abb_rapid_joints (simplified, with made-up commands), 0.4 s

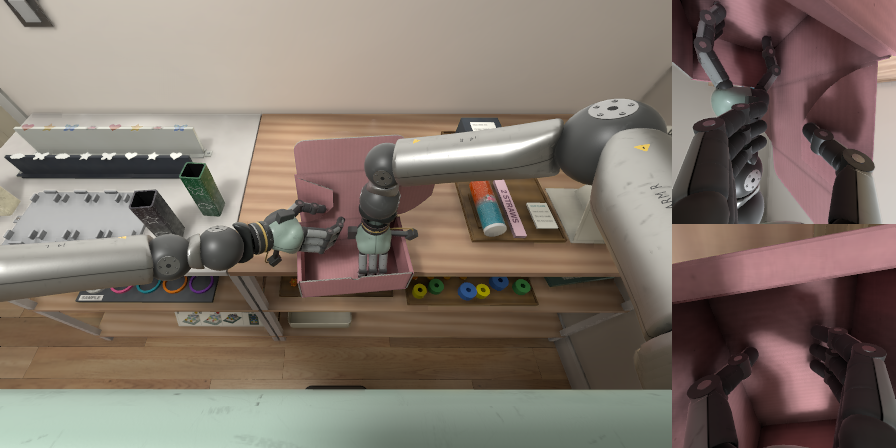R joints 84 19 -114 93 -65 -7 -18, 482 -83 880, -1 0 -100, -100 -2 1, 59, tips 0 -40 145, 23 38 147, 0 38 147, -23 38 147. L joints 58 56 -101 121 8 -14 -32, 501 19 1020, 52 -77 -37, 84 55 1, 41, tips 0 31 145, 23 -27 147, 0 -28 146, -23 -28 146. Torso joints 848. Base. Head 0 56. Camera 123 0 1563, 56 0 -83, 0 -100 0
T_ROB_R: MoveAbsJ [83.9,19.2,-113.8,93.1,-64.6,-6.8,-17.6], v10, fine, tool0;
T_ROB_R: g_MoveTo 59.3;
T_ROB_R: Set_thumb [0.0,-39.5,145.0];
T_ROB_R: Set_index [23.0,38.2,146.6];
T_ROB_R: Set_middle [0.0,37.5,146.6];
T_ROB_R: Set_ring [-23.0,38.4,146.5];
T_ROB_L: MoveAbsJ [58.5,56.0,-101.1,120.6,8.3,-13.5,-31.9], v10, fine, tool0;
T_ROB_L: g_MoveTo 41.1;
T_ROB_L: Set_thumb [0.0,31.1,144.7];
T_ROB_L: Set_index [23.0,-27.5,146.6];
T_ROB_L: Set_middle [0.0,-27.6,146.3];
T_ROB_L: Set_ring [-23.0,-27.6,146.5];
Set_torso [848.4];
Set_base [0.0,0.0,0.0];
Set_head [0.0,55.9];

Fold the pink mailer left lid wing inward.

T_ROB_R: MoveAbsJ [83.6,19.4,-114.5,93.5,-63.9,-7.8,-18.9], v10, fine, tool0;
T_ROB_R: g_MoveTo 57.5;
T_ROB_R: Set_thumb [0.0,-35.0,145.1];
T_ROB_R: Set_index [23.0,31.6,146.6];
T_ROB_R: Set_middle [0.0,39.6,147.5];
T_ROB_R: Set_ring [-23.0,34.0,147.4];
T_ROB_L: MoveAbsJ [62.4,68.1,-102.6,119.6,-2.1,11.9,-36.5], v300, fine, tool0;
T_ROB_L: g_MoveTo 46.4;
T_ROB_L: Set_thumb [0.0,34.5,145.9];
T_ROB_L: Set_index [23.0,-30.0,146.6];
T_ROB_L: Set_middle [0.0,-29.2,146.3];
T_ROB_L: Set_ring [-23.0,-30.1,146.5];
Set_torso [847.4];
Set_base [0.1,0.0,0.0];
